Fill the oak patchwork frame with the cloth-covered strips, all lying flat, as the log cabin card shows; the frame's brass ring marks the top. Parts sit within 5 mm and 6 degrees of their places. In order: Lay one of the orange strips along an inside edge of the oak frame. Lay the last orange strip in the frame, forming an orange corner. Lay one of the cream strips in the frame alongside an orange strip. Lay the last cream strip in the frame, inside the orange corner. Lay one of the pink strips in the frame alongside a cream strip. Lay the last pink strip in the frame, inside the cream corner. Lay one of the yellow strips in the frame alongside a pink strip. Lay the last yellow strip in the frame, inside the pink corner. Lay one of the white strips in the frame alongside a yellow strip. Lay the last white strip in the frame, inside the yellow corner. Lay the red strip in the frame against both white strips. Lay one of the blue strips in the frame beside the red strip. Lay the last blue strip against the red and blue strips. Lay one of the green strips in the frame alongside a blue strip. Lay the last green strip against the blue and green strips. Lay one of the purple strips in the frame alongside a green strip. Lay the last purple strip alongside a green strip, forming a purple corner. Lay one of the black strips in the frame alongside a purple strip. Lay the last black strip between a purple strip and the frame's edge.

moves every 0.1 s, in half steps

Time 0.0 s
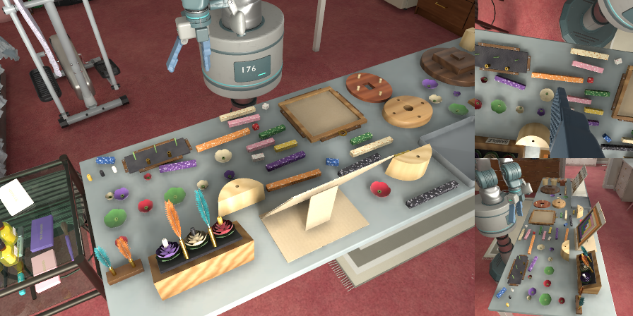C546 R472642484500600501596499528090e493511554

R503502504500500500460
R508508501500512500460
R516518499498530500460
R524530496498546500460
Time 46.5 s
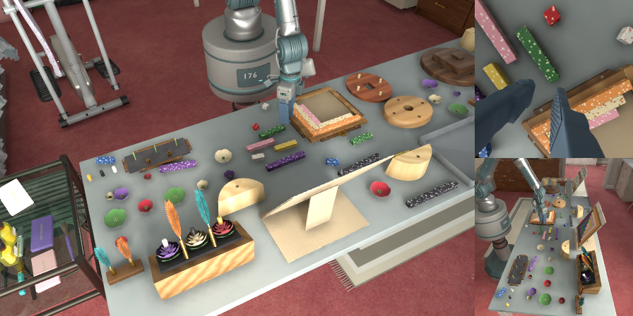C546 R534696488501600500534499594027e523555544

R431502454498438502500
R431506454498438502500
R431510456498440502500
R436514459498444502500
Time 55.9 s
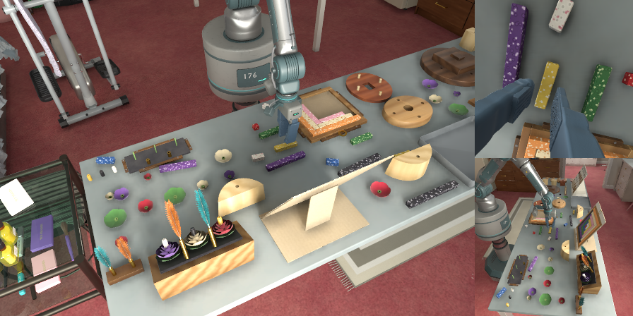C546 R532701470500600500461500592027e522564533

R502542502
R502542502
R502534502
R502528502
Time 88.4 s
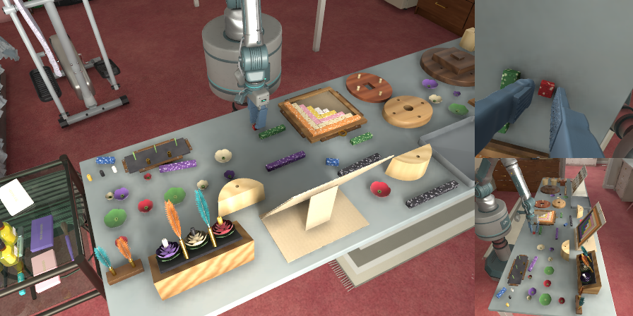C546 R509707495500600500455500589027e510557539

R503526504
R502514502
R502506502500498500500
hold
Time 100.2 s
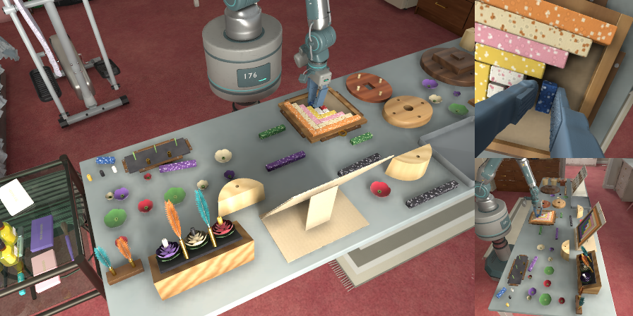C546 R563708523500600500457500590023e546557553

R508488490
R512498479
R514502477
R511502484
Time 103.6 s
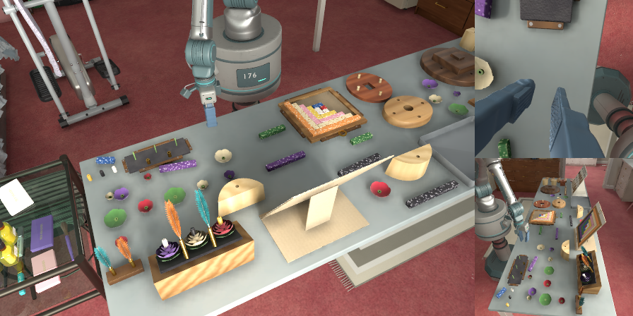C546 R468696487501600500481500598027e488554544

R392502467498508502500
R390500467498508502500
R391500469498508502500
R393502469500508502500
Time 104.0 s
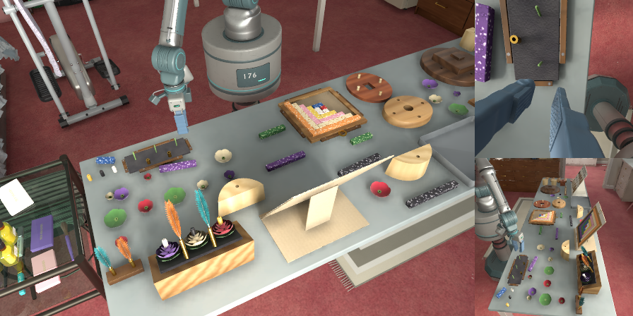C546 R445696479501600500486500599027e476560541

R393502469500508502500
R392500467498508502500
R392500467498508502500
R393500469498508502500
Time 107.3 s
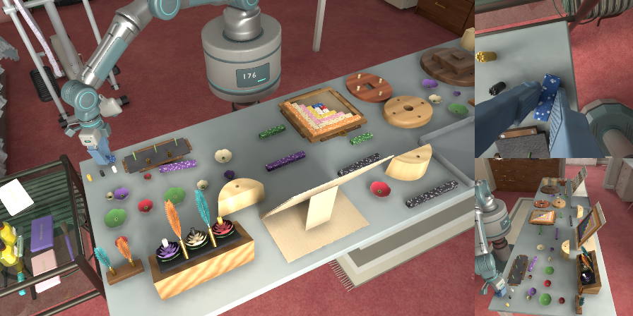C546 R383708459499600500503500600018e444603529

R560440526500508498500
R588450535502514500500
R603464532502516500500
R607476531502516500500
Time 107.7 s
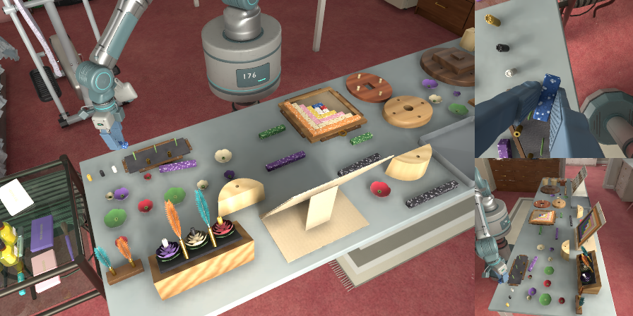C546 R399697464499600499511501599018e453583534

R610492533502518498500
R612498534502518498500
R612500536500518498500
R612500536500516498500
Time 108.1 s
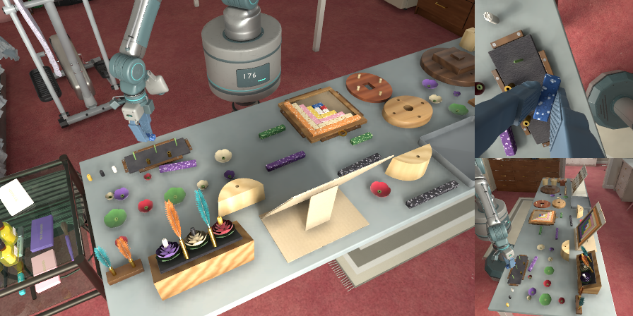C546 R421696471499600499524501597018e465569537

R612500536502516498500
R612502534502518500500
R612502534502518500500
R612500536500518498500
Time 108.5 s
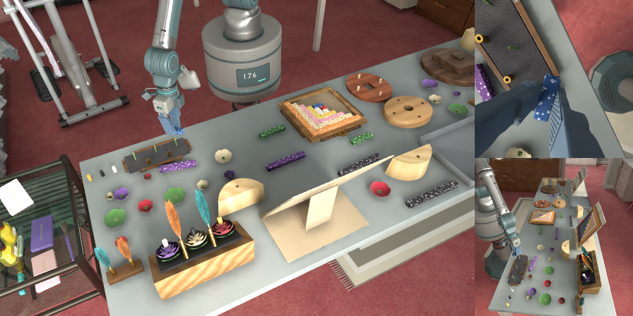C546 R441696478499600500535501594018e476561540

R612500536500516498500
R612500536502516498500
R614502534502518498500
R612502534500518498500
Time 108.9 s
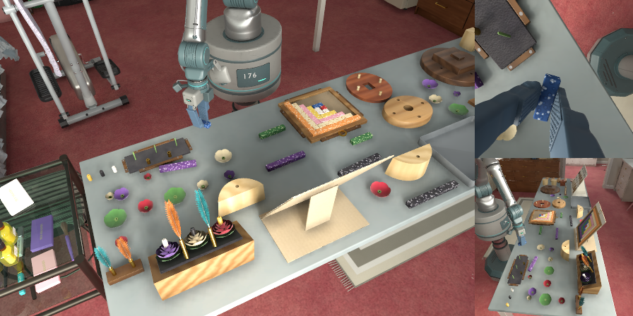C546 R467696486499600500548500588018e488555543

R612502534500518498500
R612500536502516498500
R612500534502516498500
R614502534500518498500
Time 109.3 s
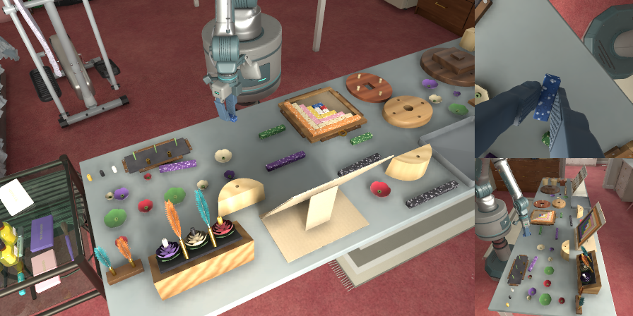C546 R487696493499600500557501582018e500551546

R614502534500518498500
R614502536502516498500
R612502536502516498500
R612502534502518498500
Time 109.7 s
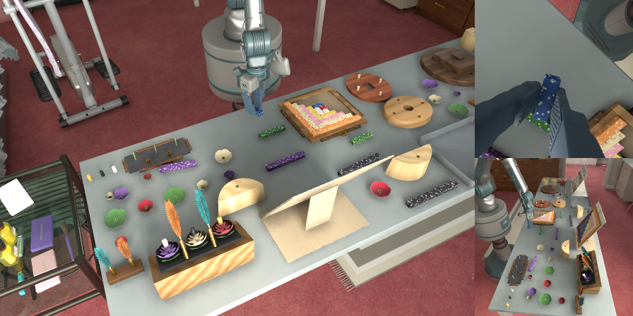C546 R513696501499600500568501573018e512549549

R614502534502518498500
R614502534500516498500
R614502534500516498500
R614502534502518498500
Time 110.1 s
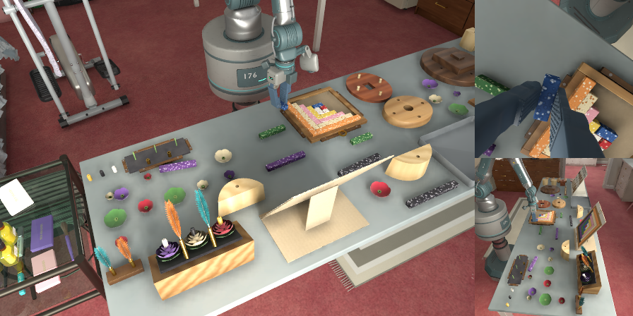C546 R536696508499600499577501564018e525549553

R614502534502518498500
R614504534502518498500
R614506536502516498500
R612510534502516498500
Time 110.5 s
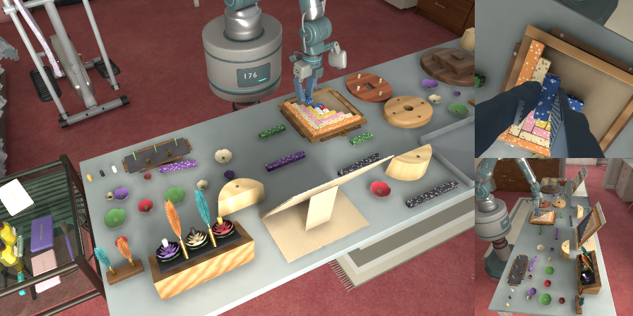C546 R559697515499600500585501553018e538551557

R608518533502516498500
R599524529502516498500
R577522522500512498500
R552516515500508498500
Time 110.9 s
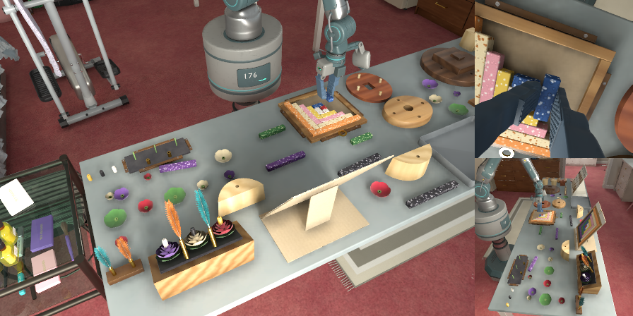C546 R578700522499600500590501544018e550555559

R528508507
hold
hold
hold
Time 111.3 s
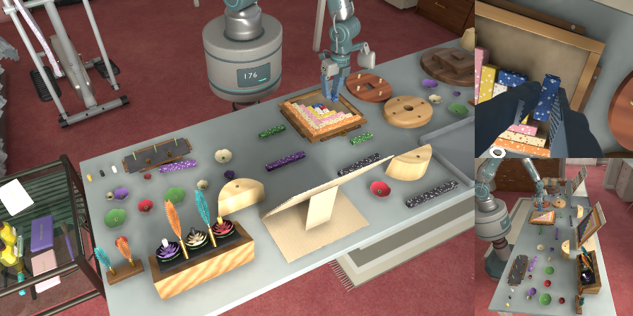C546 R581701522500600500591500542018e552556559

R505512495
R510524486
R509536484
R508536488
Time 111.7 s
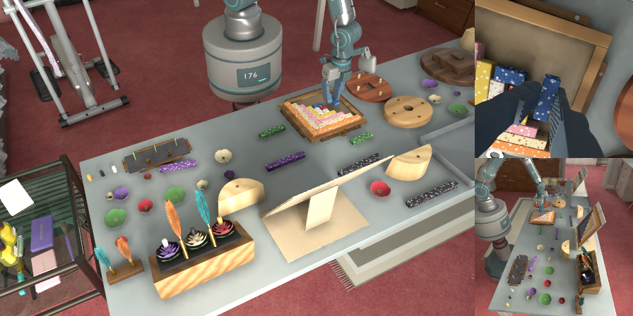C546 R582705520500600500591500542018e554560556

R505526495
R504514499500500500510
R502504502500500500504
hold
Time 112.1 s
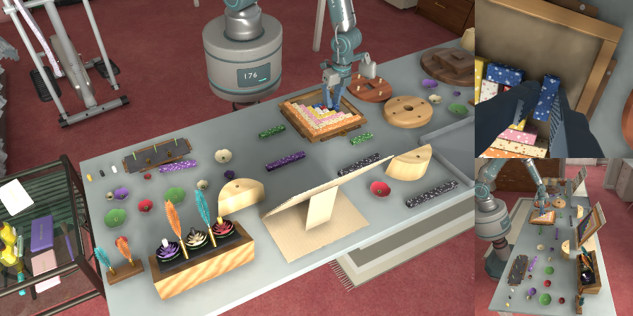C546 R583709519500600500591500542022e556562554

R500492502
R498484500
R482486493
R469496487
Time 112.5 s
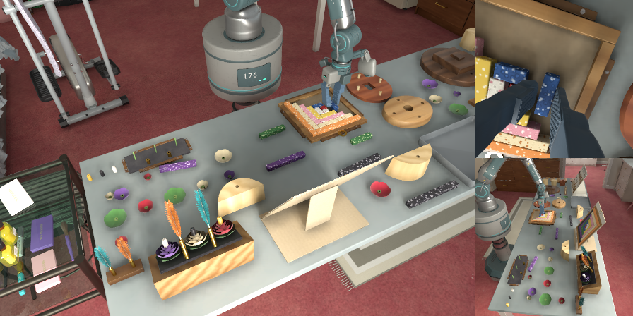C546 R581706518500600500590500543023e554560554

R469502487
R482502491
R491502498
R496502501
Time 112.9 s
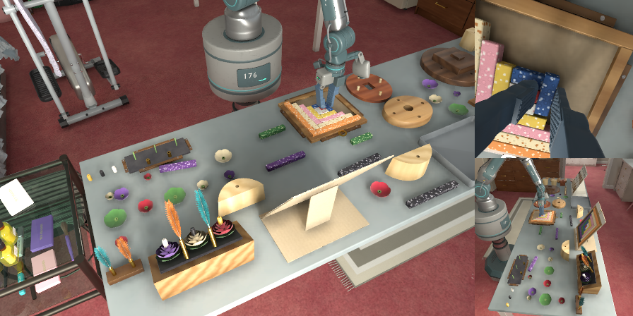C546 R576706516500600500591500542023e551560553

R500502500
hold
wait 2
R505502505
R509498506
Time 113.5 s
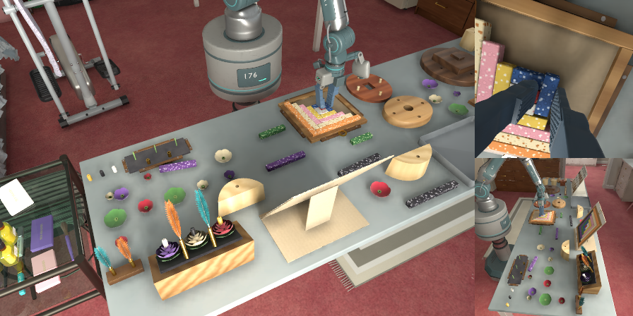C546 R576706516500600500591500542023e551560553

R511484506
R510470500500496500504
R513466483500480500500
R516470467500462500500
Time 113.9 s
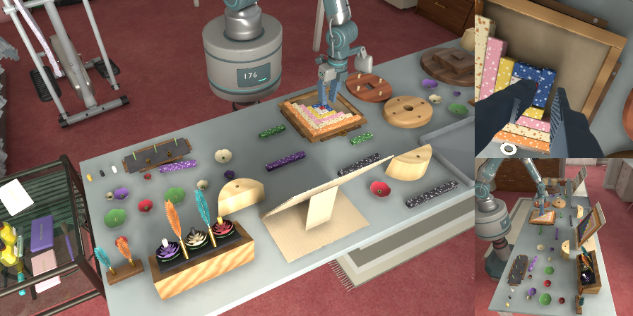C546 R578701515500600500588500548027e549557555

R522478453500448500500
R525486449498442500500
R527492448498440502500
R527494448500440502500
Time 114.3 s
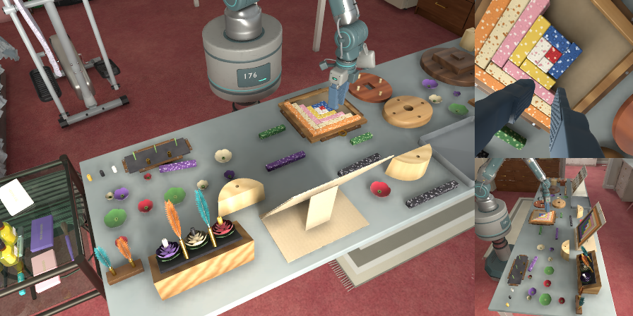C546 R583697505500600500562500578027e550560552

R527496446500442500500
R525498447500442500500
R525502447498440500500
R527506446498440500500
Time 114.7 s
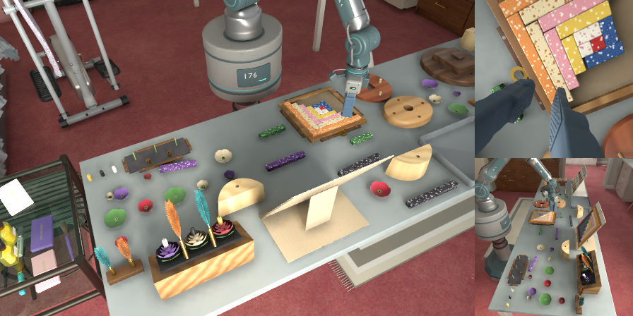C546 R588696493500600500523500597027e552565547

R527510446498440500500
R527512448498440500500
R525512449498442500500
R524510453500446500500
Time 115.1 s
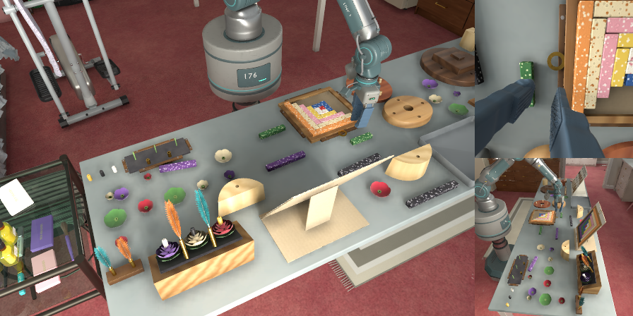C546 R593698483500600500485500599027e555573541

R518508464500458500500
R514506475498472500500
R508504488498486500500
hold
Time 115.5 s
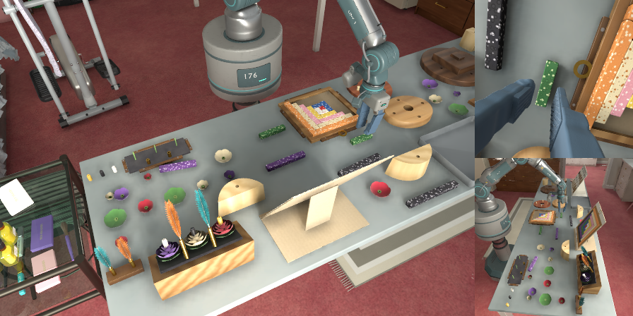C546 R596699476500600500458500591027e556578538

hold
hold
R502520500
R500538500500498500500
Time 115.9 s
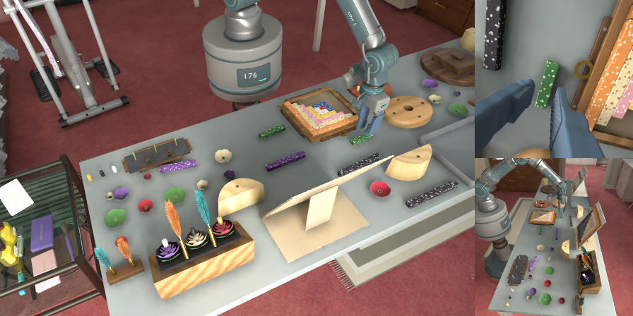C546 R596702476500600500458500591027e556578537

R500546500
R502540500
R502532502
R502526502
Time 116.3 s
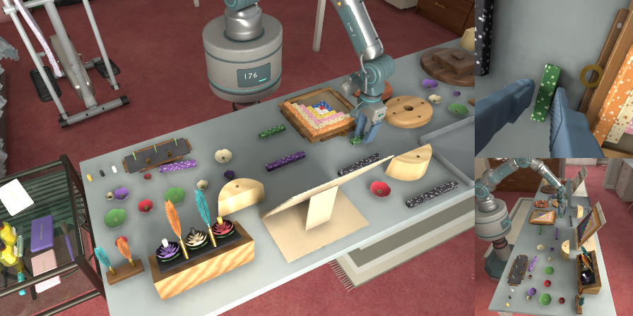C546 R596709476500600500457500590027e558583535

hold
R500508502
hold
R500502502498500500486
R502500502
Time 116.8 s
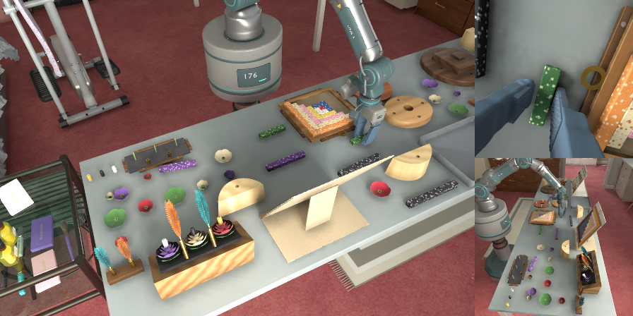C546 R596710476500600500457500590027e558584535

R502500502500500500500
hold
hold
hold
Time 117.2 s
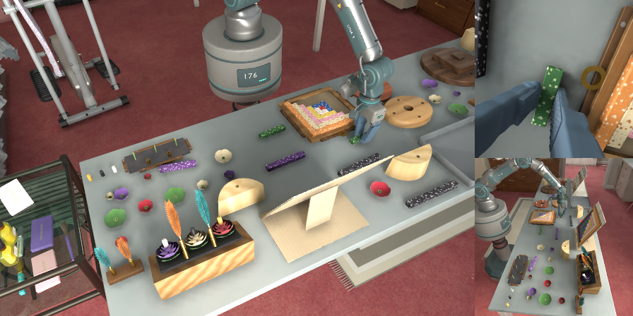C546 R596710476500600500457500590018e558584535

R499486506
R493460516
R480444536
R463446564
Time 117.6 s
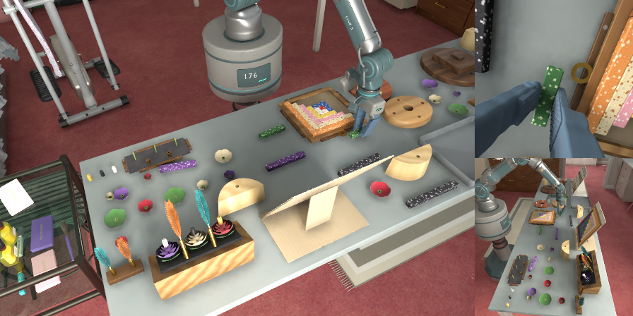C546 R594703479500600500457501590018e556577538

R448458583
R442470592
R442484594
R442496596
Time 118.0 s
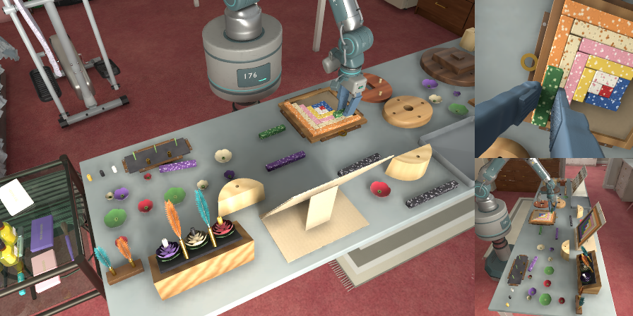C546 R582696497501600499457501590018e548561549

R440504596
R440508596
R442512594
R445520589
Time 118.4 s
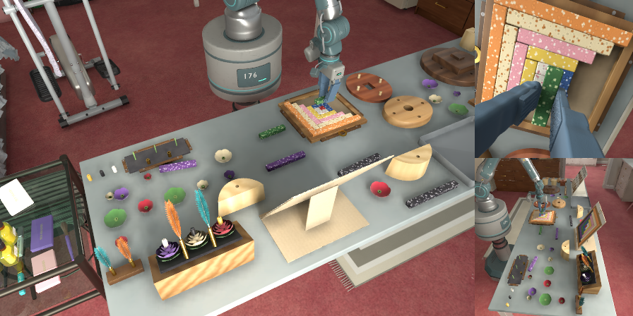C546 R569697516501600499457501590018e543553557

R453522574
R467518555
R481510532
R495506515
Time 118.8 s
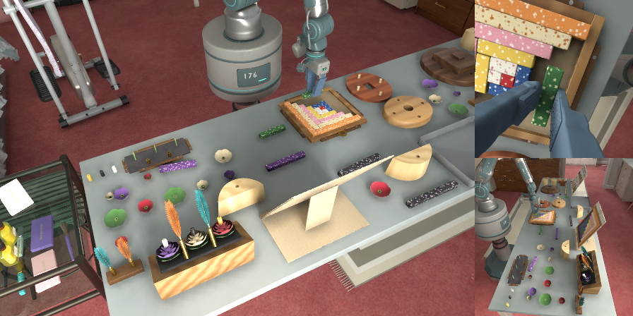C546 R561700528500600499457501590018e541550560

hold
hold
hold
R507514505
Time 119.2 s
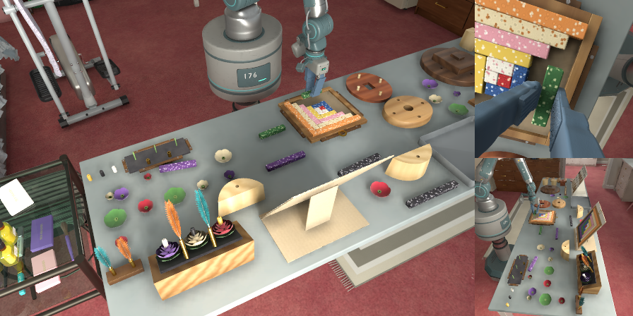C546 R561700528500600500457500590018e542550560

R510528508
R505538505
R498536500
R496526499
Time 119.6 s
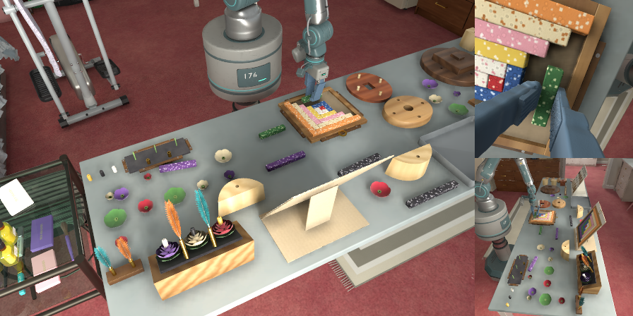C546 R561707528500600500457500590018e545554556

R498514500500500500510
R502504502500500500504
R503502504
hold
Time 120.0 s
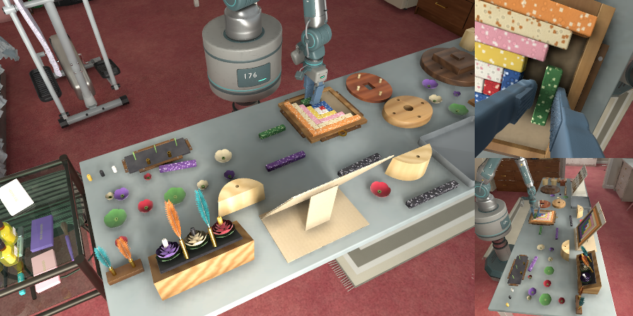C546 R561708528500600500457500590024e546555555

R503500504
R502492502
R504486499
R510488486
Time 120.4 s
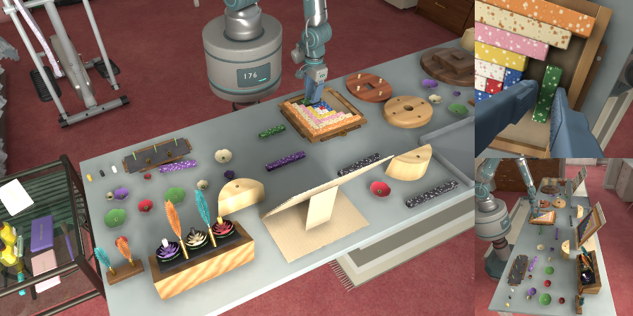C546 R561707528500600500457500590022e545554556

R515498473
R515502473
R511502482
R508500490
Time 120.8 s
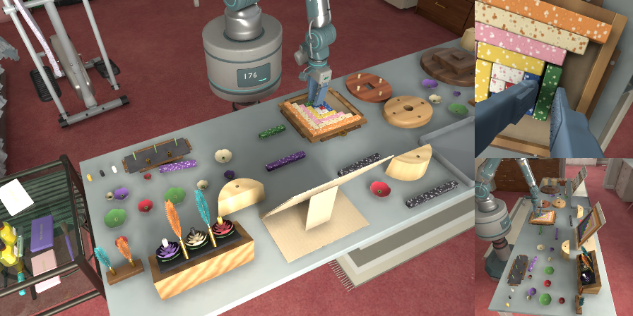C546 R563706523500600500457500590022e545555554

R506502497
R504502499
hold
hold
R501502506
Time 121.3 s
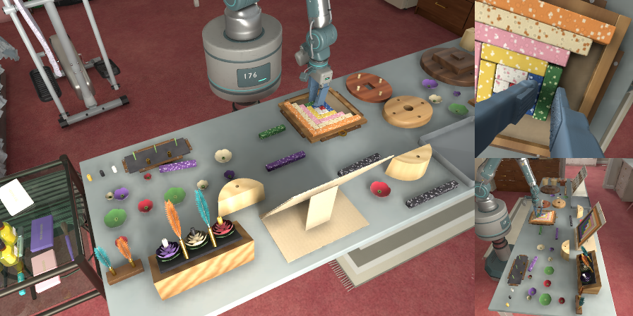C546 R564706522500600500457500591022e545556554

R498498511
R498486511
R497470505498500500505
R477464484
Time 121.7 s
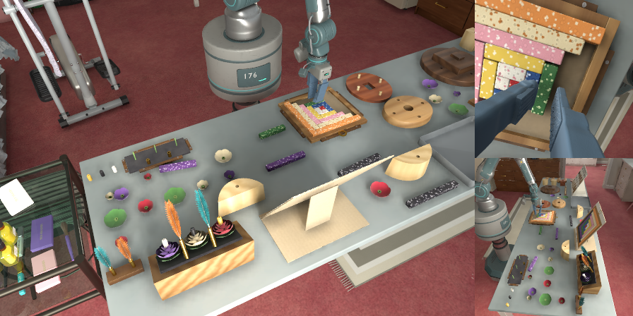C546 R562702523500600499457501590024e543553557

R452464462
R433474445
R425482436500498502500
R423492435
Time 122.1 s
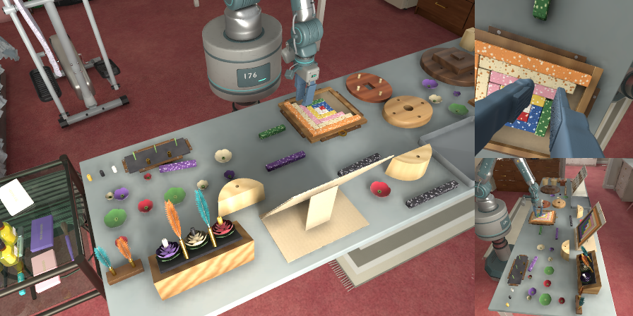C546 R548696511501600500457500590027e533550555

R421498433
R421504433498498502500
R421510435
R426514438
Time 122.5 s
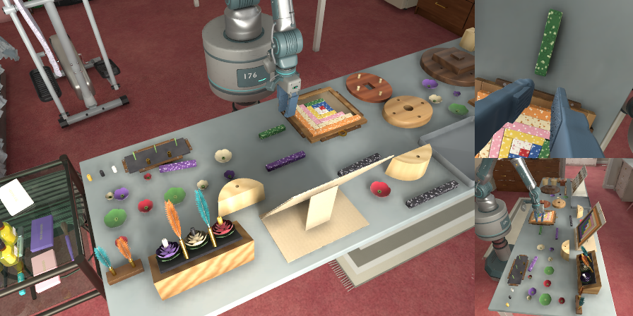C546 R532697497501600500456500590027e523552548

R431514444
R447512457498498502500
R466510472
R486506488
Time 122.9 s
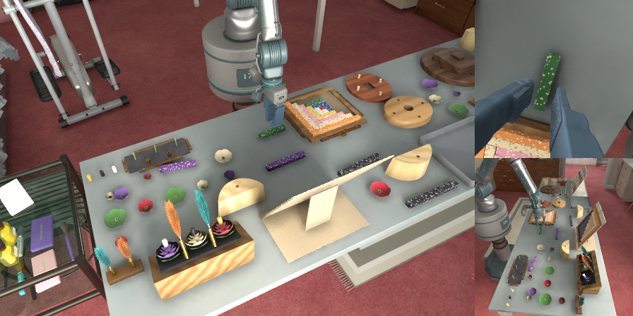C546 R522699488501600500455500589027e517555542

hold
R502502502
hold
hold
hold
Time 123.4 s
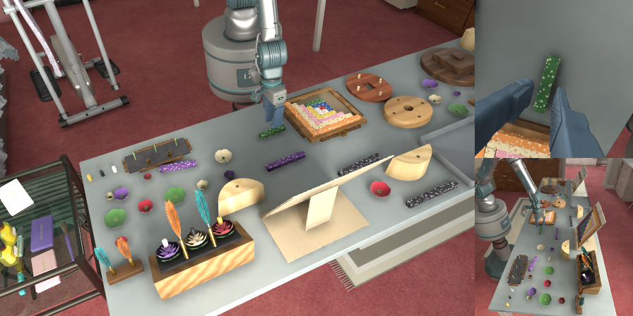C546 R521699488500600500455500589027e517555541

R504520501
R504538501500498500500
R502544500
R502538502
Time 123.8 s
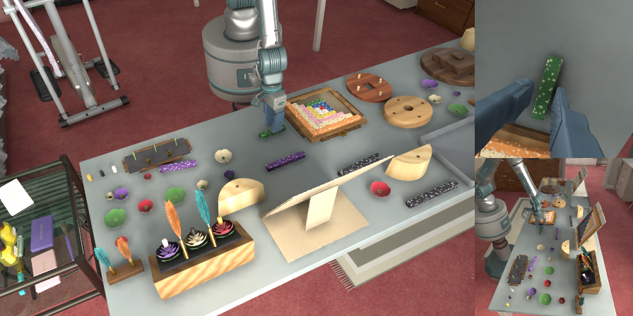C546 R522704488500600500454500589027e518559537

R503532504
R503524504500500502485
R502514502
R502506502
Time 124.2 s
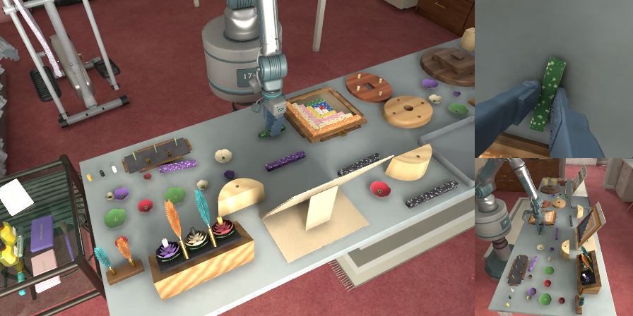C546 R522710488500600500454500589019e518562534

hold
R503498504
R509478506500506500500
R521454512500514500500
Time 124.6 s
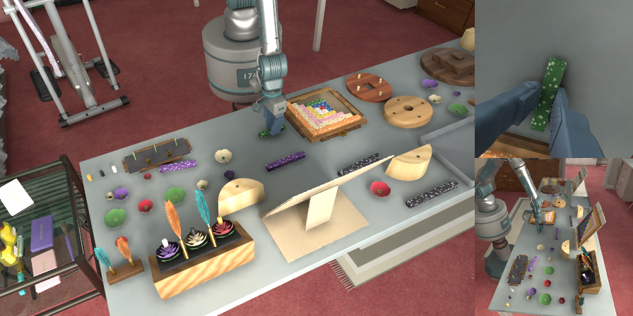C546 R522708488500600500455500589018e518561536

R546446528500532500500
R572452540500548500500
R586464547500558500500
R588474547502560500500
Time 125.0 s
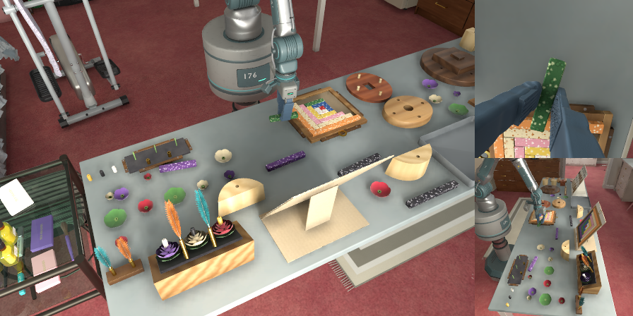C546 R532699494499600499479501598018e524553546

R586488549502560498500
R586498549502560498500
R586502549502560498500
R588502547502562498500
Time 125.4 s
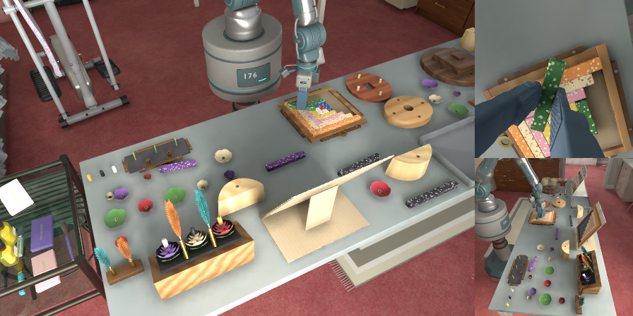C546 R550696504499600499523501597018e534552552

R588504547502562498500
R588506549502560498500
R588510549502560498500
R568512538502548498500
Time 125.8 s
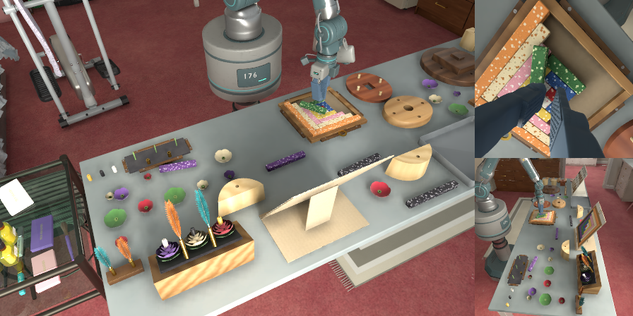C546 R567696514499600500563501578012e544553557

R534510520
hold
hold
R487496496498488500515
